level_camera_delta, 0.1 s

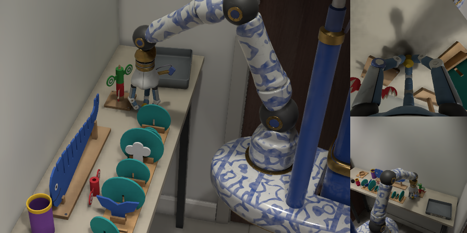R -60 1108 1523, 0 100 0, -11 0 -99, 16, tips 0 -16 146, 13 8 146, -14 9 146. Base. Camera 1135, 2 60 80, 100 -3 0

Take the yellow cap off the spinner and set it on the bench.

R500506500500500500499t500524485i469482475m531482475 B500500500
